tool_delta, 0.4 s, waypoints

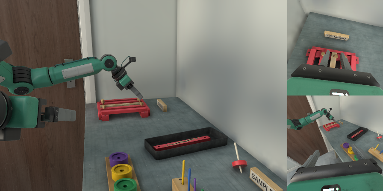R -201 165 484, 21 37 90, 98 -3 -22, 110. L -27 314 1174, 63 77 13, 20 0 -98, 36. Base. Camera 386, -1 26 97, 100 2 0

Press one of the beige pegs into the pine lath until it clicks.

R500500500 L499500500500500500464 B500500500
